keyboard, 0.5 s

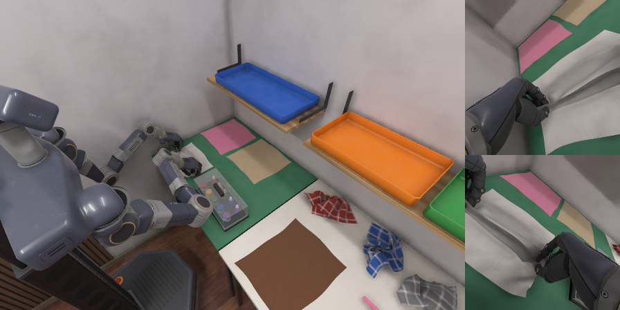R -267 900 812, -3 100 6, 79 -1 61, 18, tips 15 32 124, 21 51 125, 4 78 125, -13 60 122, -28 61 109. L -370 901 993, 0 100 0, -80 0 -59, 4, tips 16 -38 122, 21 -53 124, 4 -62 124, -12 -55 122, -28 -57 109. Base. Camera 915, -4 69 72, 100 6 0

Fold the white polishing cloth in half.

R> d1 r12 k1 q1 z5 thumb 0 -4 0 index 0 15 0 middle 0 -10 0 ring 0 8 0 little 1 7 0 L> a1 r1 x4 thumb 1 -7 -3 index -1 5 -2 middle 0 3 -1 ring 0 2 0 little 1 3 0
